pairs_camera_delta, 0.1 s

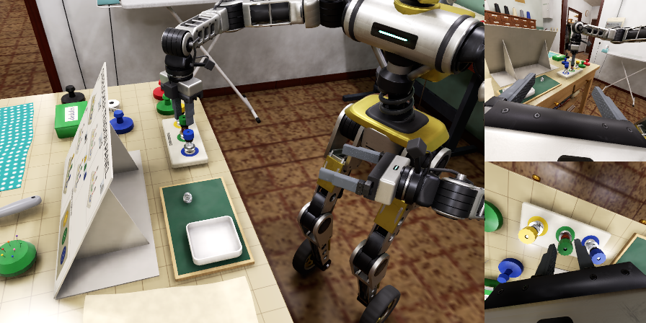R -157 -119 1053, -2 78 63, 75 42 -50, 35. L 187 0 765, -83 -30 47, 55 -40 73, 110. Base. Camera 656, 2 -78 -63

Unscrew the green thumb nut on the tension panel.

R: position x=+0 y=+0 z=+0 rotation rx=-0.3 ry=+11.3 rz=+9.1 grip=+1 | base forward=+0 left=+0 turn_left=+0.0
